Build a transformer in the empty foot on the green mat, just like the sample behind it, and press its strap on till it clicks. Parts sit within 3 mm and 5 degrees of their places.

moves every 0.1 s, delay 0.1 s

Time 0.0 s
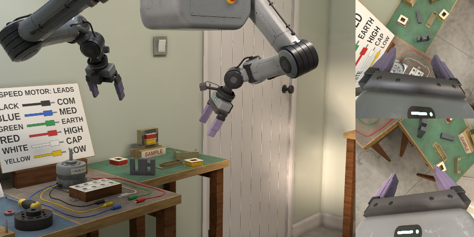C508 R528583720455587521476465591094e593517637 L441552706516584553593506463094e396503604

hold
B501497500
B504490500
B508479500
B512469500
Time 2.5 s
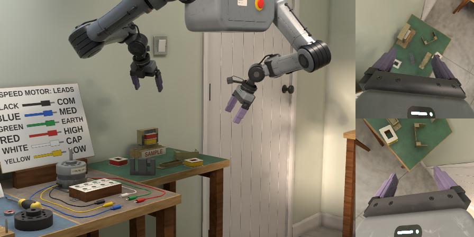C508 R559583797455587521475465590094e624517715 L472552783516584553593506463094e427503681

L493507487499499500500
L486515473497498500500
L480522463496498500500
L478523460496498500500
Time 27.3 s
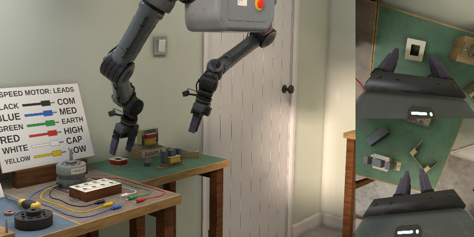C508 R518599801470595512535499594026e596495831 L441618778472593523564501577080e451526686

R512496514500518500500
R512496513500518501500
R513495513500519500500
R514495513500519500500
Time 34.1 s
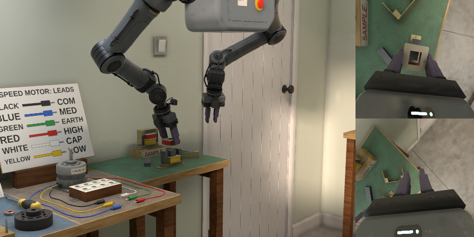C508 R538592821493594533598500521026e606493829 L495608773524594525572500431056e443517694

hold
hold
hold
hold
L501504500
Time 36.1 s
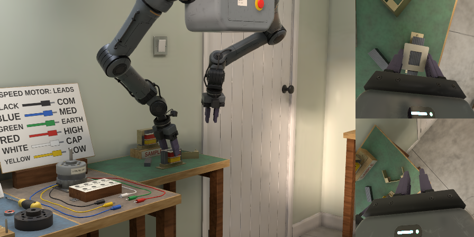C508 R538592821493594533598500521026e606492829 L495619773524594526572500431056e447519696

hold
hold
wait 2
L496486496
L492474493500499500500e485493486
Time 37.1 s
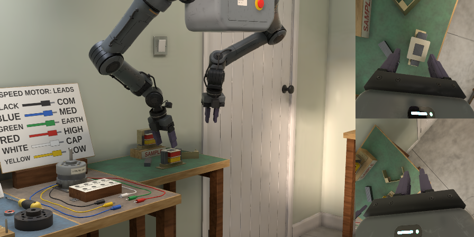C508 R538592821493594533598500521026e606492829 L489609771521594528579500439073e441517689

L482499505500482500500
L482499505500483500500
L482499505500483500500
L482499506500482500500
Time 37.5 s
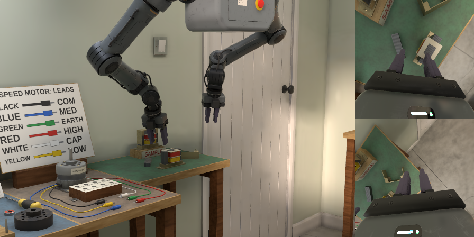C508 R538592821493594533598500521026e606492829 L481607773513594532592500462050e441518685

L482501505500482500500
L482503505500483500500
L484511504500485500500
L487519505500488500500
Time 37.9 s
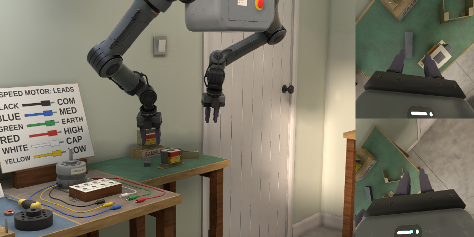C508 R538592821493594533598500521026e606492829 L473608775504594535599500488050e441519684

L493524506500493500500
L498522507
L500514504
hold
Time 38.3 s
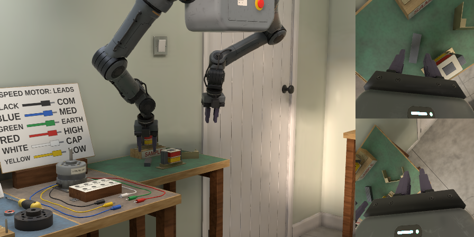C508 R538592821493594533598500521026e606492829 L470617778501594535600499500050e445521686

hold
L500500500
hold
hold
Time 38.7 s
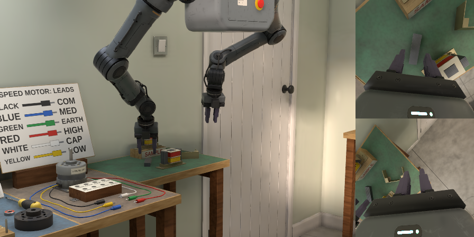C508 R538592821493594533598500521026e606492829 L470618778501594535600500500050e446522687

hold
L500509503
L501518507
L502520509500499500500
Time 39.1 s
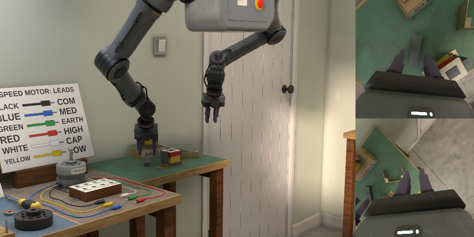C508 R538592821493594533598500521026e606492829 L469621779500594535600500500050e447522688

L501519508500499501466
L500516506
L500511504
L500506502
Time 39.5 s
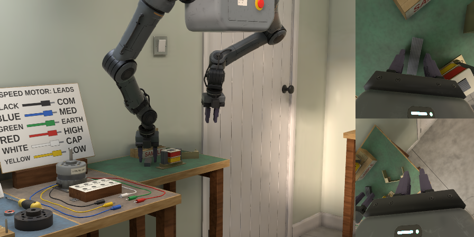C508 R538592821493594533598500521026e606492829 L470629782499594535600500500050e452524694

hold
hold
L500499500500500500474
hold
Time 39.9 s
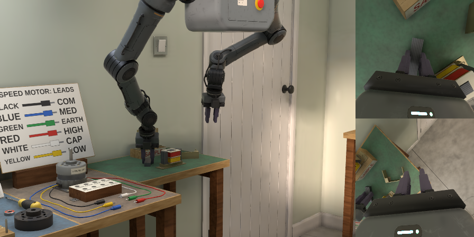C508 R538592821493594533598500521026e606492829 L470630783500594535600500500026e453524695

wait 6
L500483501
L502468500500501500500
L507462497500507500500e482493487
L514463495500513500500e484493489
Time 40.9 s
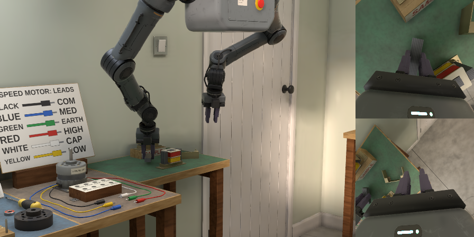C508 R538592821493594533598500521026e606492829 L470623783500594535600500500026e450523693

L519470494500517500500
L520479493500518499500
L521483492500518499500
L521483492500518500500
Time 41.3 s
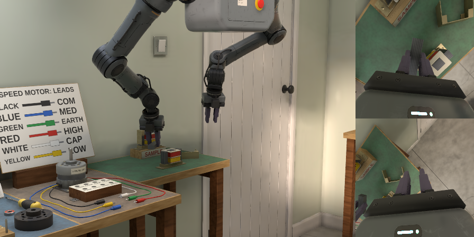C508 R538592821493594533598500521026e606492829 L478610780508594534597500477026e444520689

L521484492500519500500
L521484492499519500500
L520484492499518500500
L520487493500518500500
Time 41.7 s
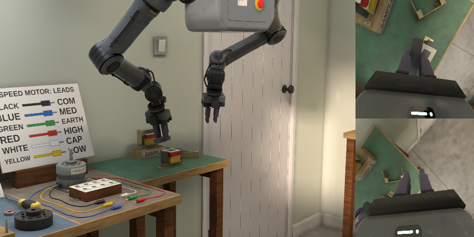C508 R538592821493594533598500521026e606492829 L487603776517594530587500451026e441516691

L517499494500515500500
L514512495500511500500
L508520497500507500500
L502521499
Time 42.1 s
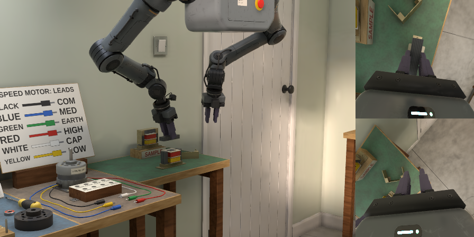C508 R538592821493594533598500521026e606492829 L495603774523594525574500432026e442515694

L499512500
hold
L500499500
hold
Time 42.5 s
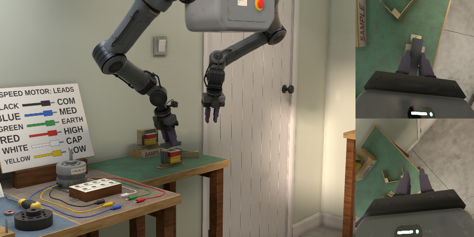C508 R538592821493594533598500521026e606492829 L495609773523594525572500431026e444517695

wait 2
L500505501
L501510501
L501509500
L500505500
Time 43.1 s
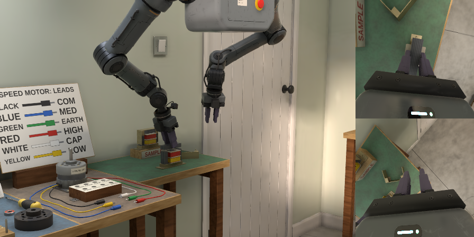C508 R538592821493594533598500521026e606492829 L495611774524594525572500431026e445518695

hold
hold
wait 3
L499501499
hold
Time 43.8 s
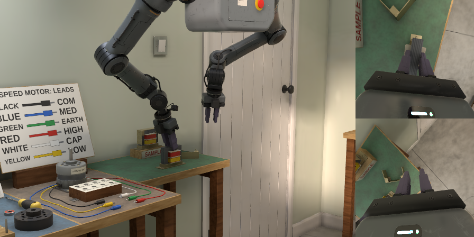C508 R538592821493594533598500521026e606492829 L496613774524594525572500431026e445518695

L499501499500500500500
hold
hold
L500502500500500500516
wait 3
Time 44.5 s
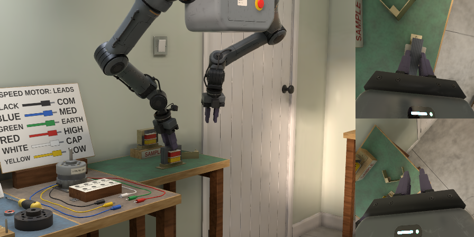C508 R538592821493594533598500521026e606492829 L495613774524594525572500431028e445518695

hold
hold
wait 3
R486507496 L496486496
R470514492 L491473491500499500500
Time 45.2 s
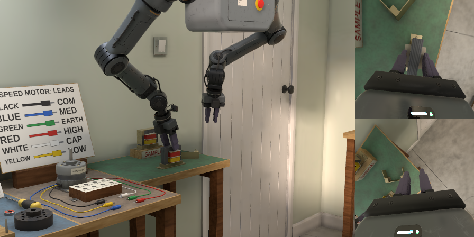C508 R538592821493594533598500521026e606492829 L495613774524594525572500431042e445518695

R457519487499500500500 L479471482500495500500
R455521486 L473477473500492500500
R454522486 L468484467499490500500e479492458
R453522486499500500500e452521488 L465489466499488500500e482491454
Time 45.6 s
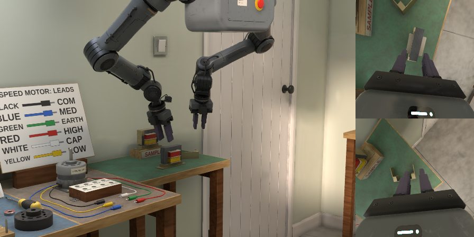C508 R522600817493594532598500521026e590503827 L488602766522594527577501436042e436514685

R453521487 L465492465500487500500
R457522488499500500500 L464492465500487500500
R471524494 L464492465500487499500
R486522502 L465492466500487499500
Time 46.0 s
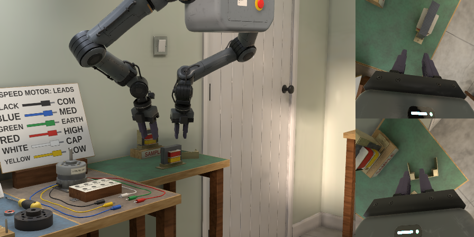C508 R502610810493595531598500521026e570512820 L472597750516594530587500451042e429509665

R496514504 L466492466500488500500
L466492467500488500500
R500500500 L470493471499489500500
L477495478499492500500
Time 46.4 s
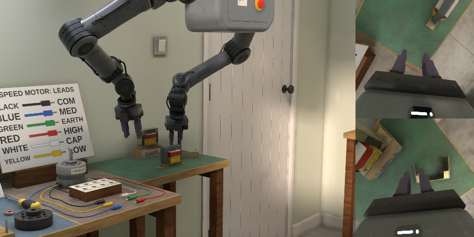C508 R498616811493595531598500521026e566514818 L457594735511594533595500469042e426500646

L488497489500496500500
L496499496
hold
hold
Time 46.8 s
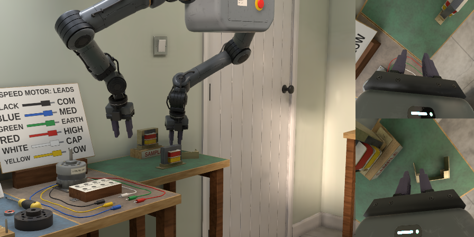C508 R498616811493595531598500521026e566514818 L451592729508594533597500476042e426495639

hold
hold
R499509503
R499518506500499500500
R499521506
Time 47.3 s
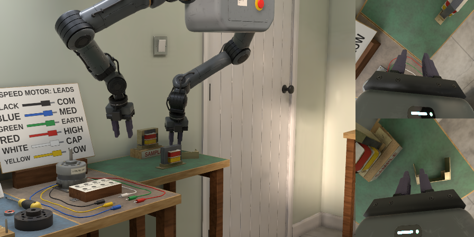C508 R498619812493595531598500521026e566514817 L451592729508594533597500476042e426495639

R499520506
R499516505
R499512504
hold
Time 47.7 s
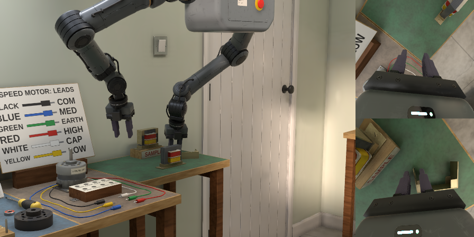C508 R497627814493595530598500522026e563515815 L451592729508594533597500476042e426495640

hold
hold
R500500500500500500474
hold
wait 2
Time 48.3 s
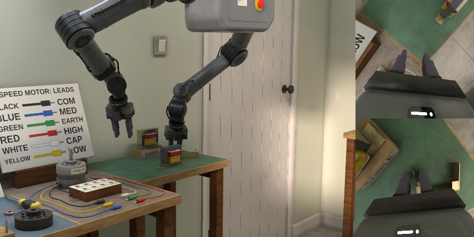C508 R497628815493595531598500522026e562516815 L451592729508594533597500476042e426495640

hold
hold
hold
hold
L505497505501503504512
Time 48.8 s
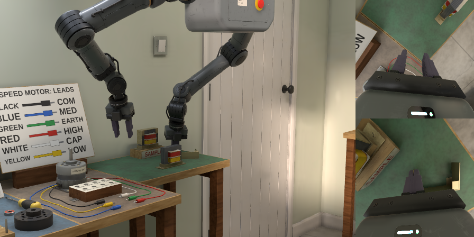C508 R497628815493595530598500522001e562516814 L451592729508594533597500476042e426495639

R500498500 L510494510502507508500
R499486498499499500500 L514491514502510511500
R496473496497498500500 L515490516502511513500
R488467490493496502500 L516490518502512513500
